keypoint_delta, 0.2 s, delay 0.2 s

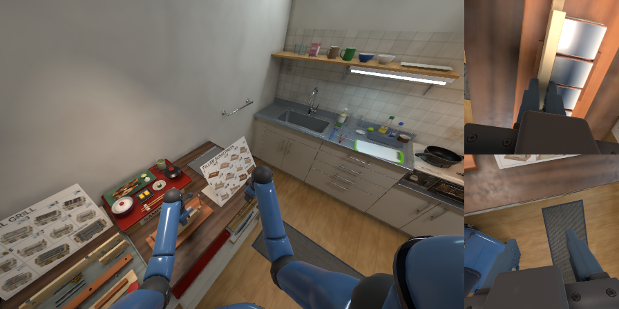R 97 651 457, -7 95 29, 65 -18 74, 64. L -256 800 385, 0 100 -1, -76 0 64, 11. Base. Head -9 41. Camera 1721, 0 65 76, 100 0 0

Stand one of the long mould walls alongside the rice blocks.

R500500499500500501500500501 L499510500509500493492500507 B500500500
